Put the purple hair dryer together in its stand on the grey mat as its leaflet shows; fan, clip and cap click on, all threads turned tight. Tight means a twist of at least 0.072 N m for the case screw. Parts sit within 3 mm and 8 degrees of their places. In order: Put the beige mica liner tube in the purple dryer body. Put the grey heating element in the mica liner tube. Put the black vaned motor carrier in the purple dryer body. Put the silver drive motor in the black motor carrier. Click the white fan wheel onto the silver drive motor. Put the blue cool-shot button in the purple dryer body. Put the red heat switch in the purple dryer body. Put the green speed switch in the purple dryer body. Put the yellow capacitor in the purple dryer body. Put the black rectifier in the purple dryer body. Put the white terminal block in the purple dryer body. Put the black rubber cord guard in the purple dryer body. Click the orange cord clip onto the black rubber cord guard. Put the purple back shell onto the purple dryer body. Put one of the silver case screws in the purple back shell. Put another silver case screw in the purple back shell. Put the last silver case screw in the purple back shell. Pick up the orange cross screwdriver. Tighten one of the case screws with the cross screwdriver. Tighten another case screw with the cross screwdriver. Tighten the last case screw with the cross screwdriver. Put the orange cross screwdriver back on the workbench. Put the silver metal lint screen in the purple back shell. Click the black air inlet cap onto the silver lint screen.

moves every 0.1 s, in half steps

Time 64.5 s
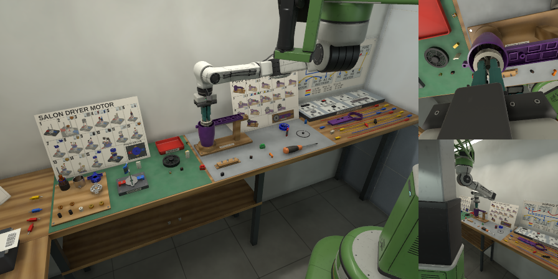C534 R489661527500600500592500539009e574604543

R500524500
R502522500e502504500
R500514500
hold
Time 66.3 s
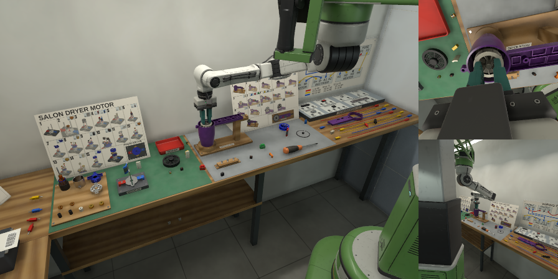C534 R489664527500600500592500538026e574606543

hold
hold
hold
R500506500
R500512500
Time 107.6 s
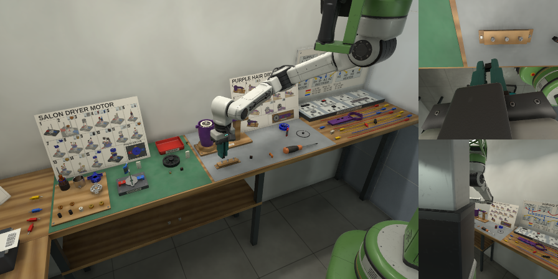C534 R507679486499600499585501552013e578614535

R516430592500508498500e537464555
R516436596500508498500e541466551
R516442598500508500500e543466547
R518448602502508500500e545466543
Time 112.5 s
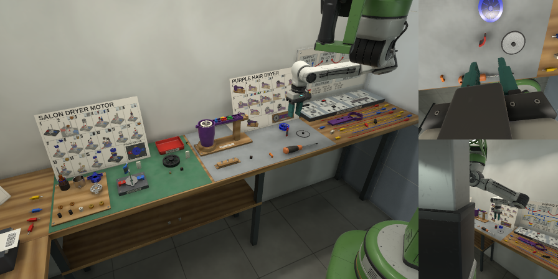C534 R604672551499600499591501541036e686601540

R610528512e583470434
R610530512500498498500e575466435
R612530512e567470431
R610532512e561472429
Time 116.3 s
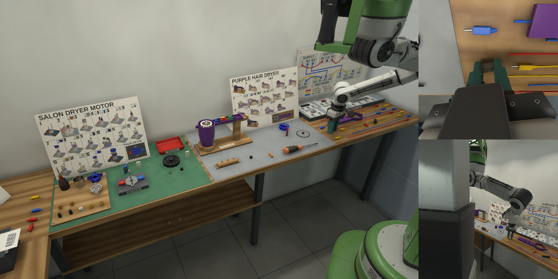C534 R657699555500600500583500556023e712594509

R488442498500488500500
R470422497500480500500
R448418493498474500500
R428422493498472500500
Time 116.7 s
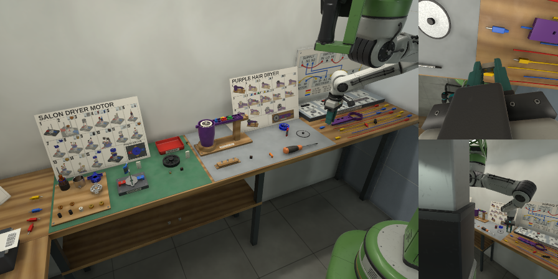C534 R649683555500600500573500568023e713584513

R418432490498472500500
R410442490500470500500
R406450490500470500500e455480575
R402456492500472500500
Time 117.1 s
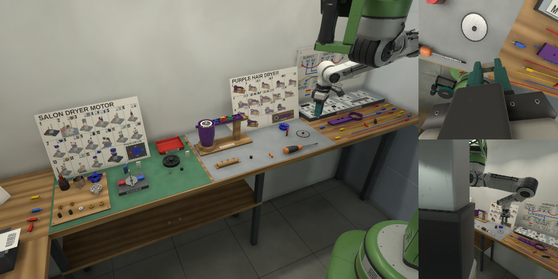C534 R630671553500600500557500582023e706579526

R398460492500472500500
R396464492500472500500
R396468492500472500500
R396470488500470500500
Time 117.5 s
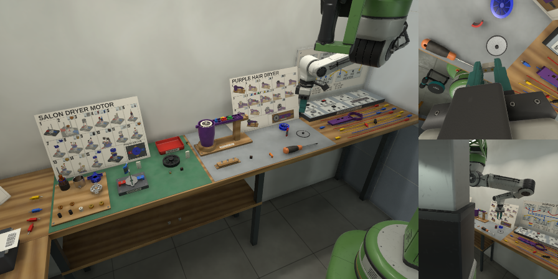C534 R608664551501600500539500592023e691578543

R396472486500470500500
R396474484498472502500
R396476484498472502500
R396478486500470500500e389490554
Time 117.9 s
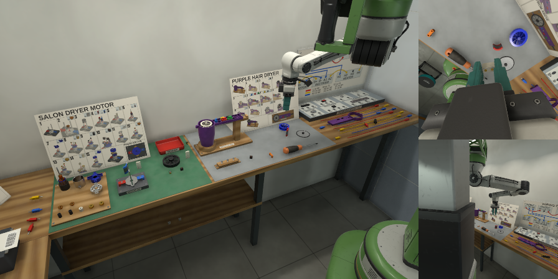C534 R586659548500600499518501598023e671578556

R394482488502470500500
R394482490500472500500
R394484488500472502500
R392486488500472502500
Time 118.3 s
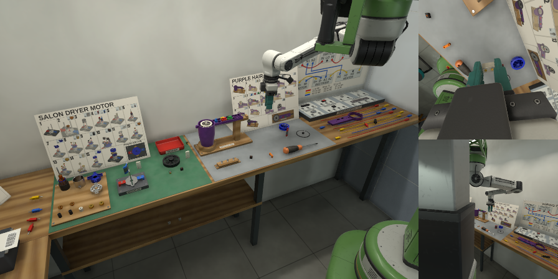C534 R563655545500600500497500600023e647577565

R392488488500470500500
R392490488500470500500e386494506
R394492488500472502500e392490500
R394496490500472502500e394498492
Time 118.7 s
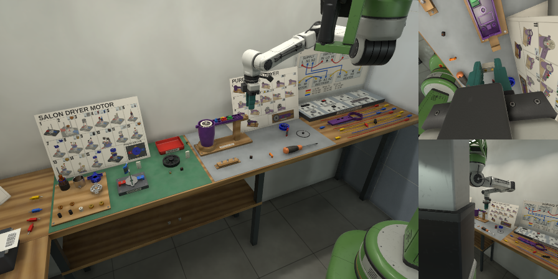C534 R541654543501600500476501597023e624576566

R400500490500472500500e400506486
R420506490500478500500e424506486
R446514493502486502500
R472516499502492502500
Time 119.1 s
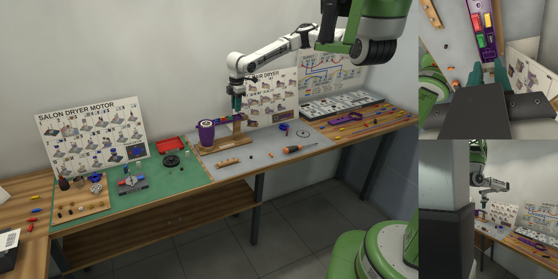C534 R526656541501600500462500593023e607577564

R490514500
R500508500
hold
hold
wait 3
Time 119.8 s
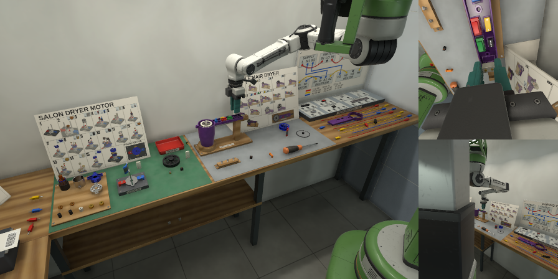C534 R525657541500600500461500592023e606578563

hold
R502500500
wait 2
R500498500
hold
R500506500
R500522500
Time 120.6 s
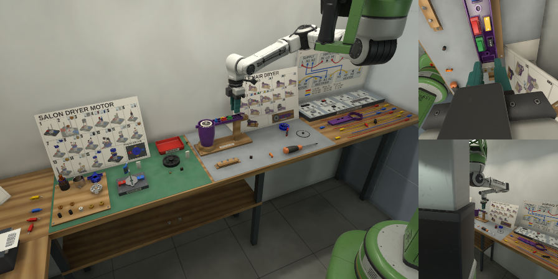C534 R525658541501600500461500592023e606579563

R498530500
R498524500
R500518498
R502516500
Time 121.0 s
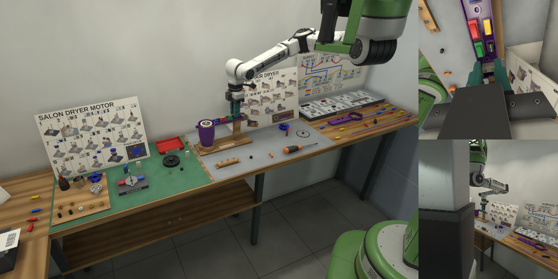C534 R525663541501600500461500592023e605582562

R500512500
R500504500
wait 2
R500500500500500500510
R500500500500500500505
hold
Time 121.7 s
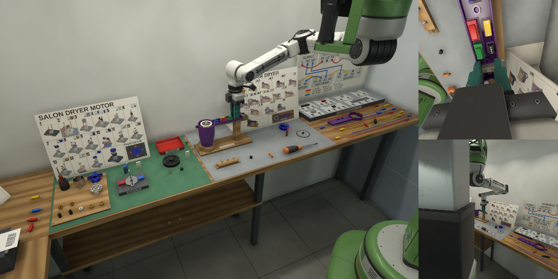C534 R525664541500600500461500592023e605583562

hold
hold
hold
R500492500
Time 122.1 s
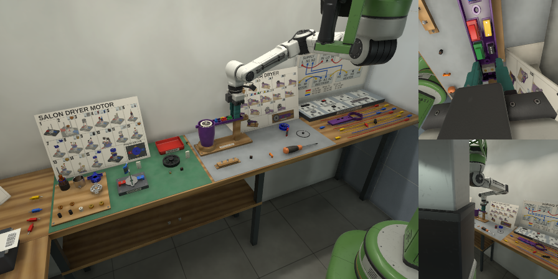C534 R525665541501600500461500592028e605583562

R500478500
R516472504e516480508
R542478507500496500500e540480513
R570490515498494502500e568484517
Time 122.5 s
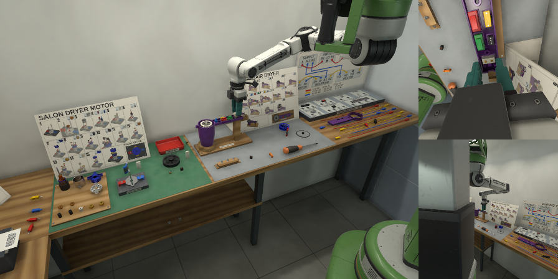C534 R529660542500600500461500592028e609580564

R592498518498490502500
R606502522500490500497
R610506520500490500500
R608510520500490500500
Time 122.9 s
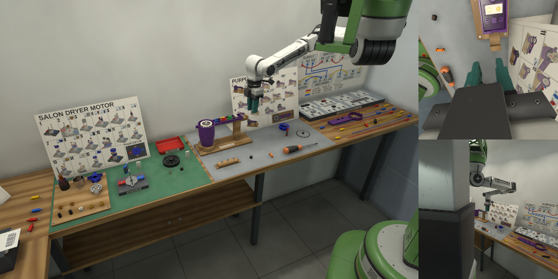C534 R550661546499600500454500589025e631578566

R608510522498490500500e606482494
R608510522498490500500e606482486
R608510522500490500500e604482480
R608510520500490500500
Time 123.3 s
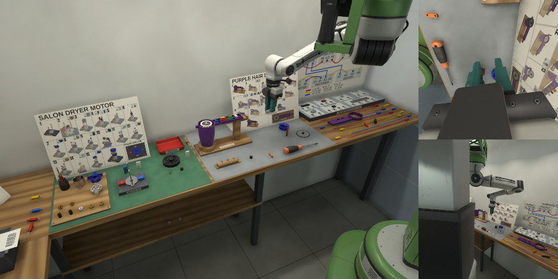C534 R572663551499600499448500585025e653575564

R608512520500490500500
R608512522500488500500
R608514522500488500500
R608514522498490500500
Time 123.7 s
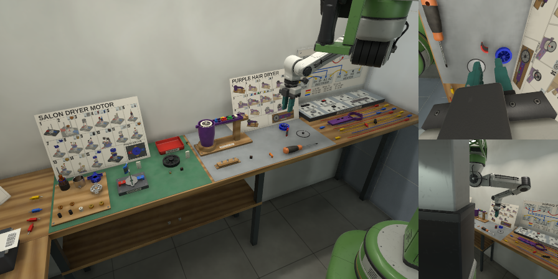C534 R595666555498600499441500581025e675571555

R608512520498490500500
R608514520500490500500
R606514520500490500500
R606514522500490500500e557466449
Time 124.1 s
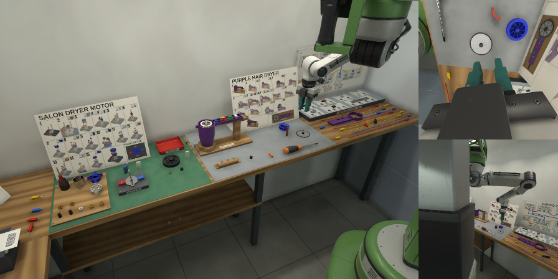C534 R618669560498600498435500576025e691566544

R608514522500490500500
R608514522500490500500e555486441
R608516522500490500500e557502435
R606516520500490500500e553514433
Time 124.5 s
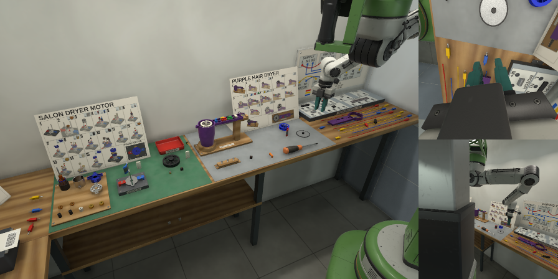C534 R641672564498600498430500571025e703562532

R606516520498490500500e547512437
R608514522498490500500e537506445
R608514522500490500500e533514445
R606518520500490500500e529516451
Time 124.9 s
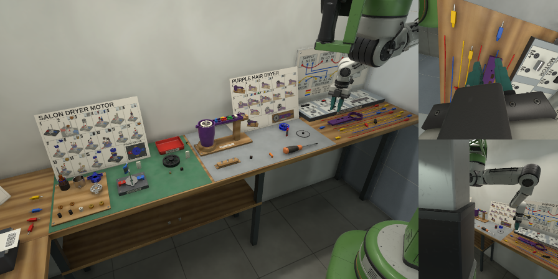C534 R664675569498600497424500566025e711565519

R606518520500490500500e517506468
R608516522500490500500e512500478
R608518522500490500500e511518474
R606518522500488500500e511536474
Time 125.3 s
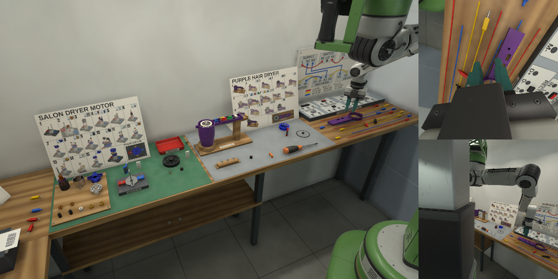C534 R687679573497600496420500560025e714567513

R606520520500488500500e508536482
R606518522500490498500
R606522520500490498500
R606520522500490500500
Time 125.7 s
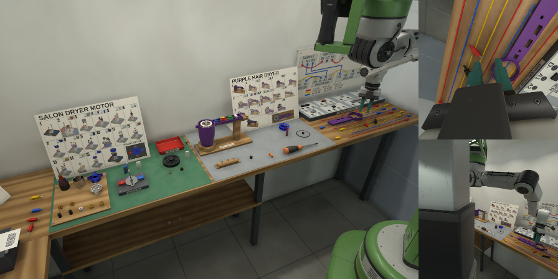C534 R709683578498600496415500553025e715574511

R604524520500490500500
R588524518500490500500
R566524515500492498500
R542518509
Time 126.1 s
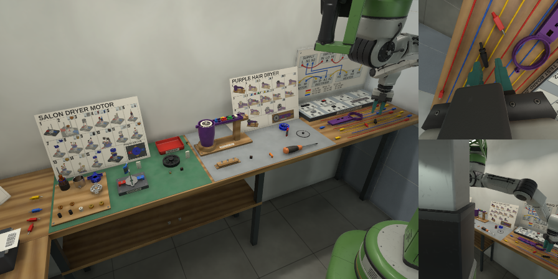C534 R728689581497600495412500548025e712583514

R518508504500498498500
hold
R500500500
R500500500500500500500
hold
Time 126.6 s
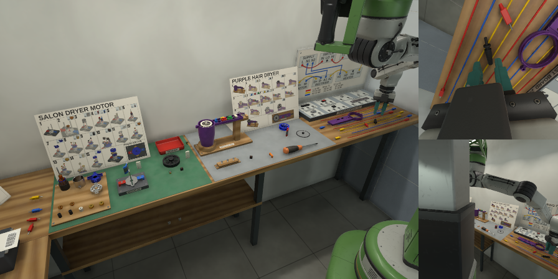C534 R730690582498600495412500547025e711585515

hold
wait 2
R498518498
R498538498500502500500e488524510
R496550498e484532514
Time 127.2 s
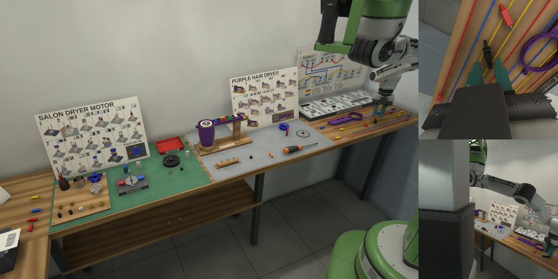C534 R730695582498600495412500548025e710587516

R498546500e482534514
R500536500e486530510
R500522500e490516506
R500512500e496512502
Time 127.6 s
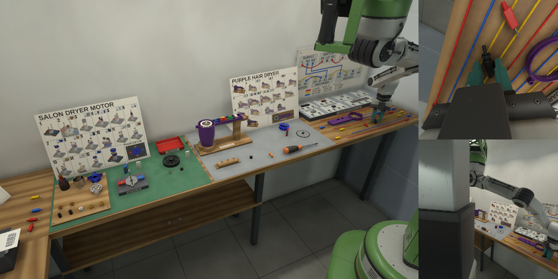C534 R730702582497600495412500548025e707593518

Re498504500
hold
R500498500500500500475
hold
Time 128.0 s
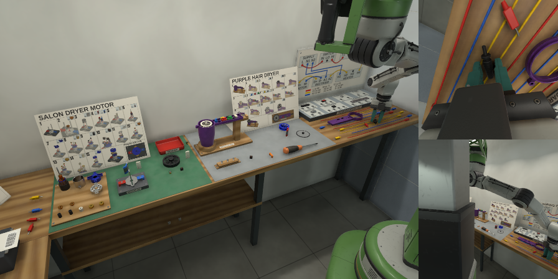C534 R730702582497600495412500548025e707594519

hold
hold
hold
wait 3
R494470498500502500500
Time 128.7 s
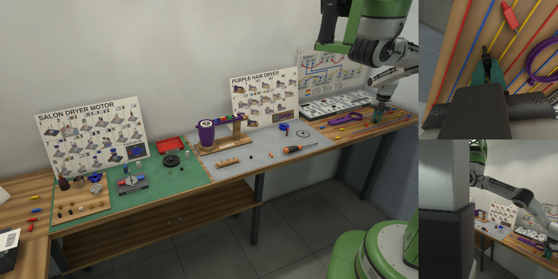C534 R730702582497600495412500548013e707594519

R482438496500506500500
R458420493502508500500e535422471
R430424487500510500500e529418471
R412432482500510500500e523426474
